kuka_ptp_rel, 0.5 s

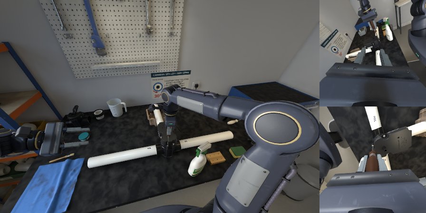R joints -16 17 3 94 -21 76 130, 432 -157 285, 1 0 -100, 97 -25 1, 27. L joints 56 10 35 100 46 87 36, 403 210 374, 14 -94 -30, -88 3 -48, 42. Torso joints 576. Base. Camera 55 -18 744, 78 -18 -60, -23 -97 0

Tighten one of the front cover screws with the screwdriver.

R: PTP_REL {A1 -4.38, A2 0.12, A3 -5.78, A4 -0.17, A5 1.98, A6 -0.47, A7 36.22}
R: GRIP(0.0)
